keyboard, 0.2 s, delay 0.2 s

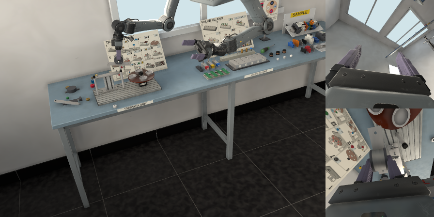R -372 825 1948, -15 99 4, 13 6 -99, 40. L 79 629 1496, -82 -28 -50, 38 40 -83, 94. Base. Camera 1871, -5 55 84, 100 9 0

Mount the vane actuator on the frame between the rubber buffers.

R> a30 r3 s25 q4 l3 x10
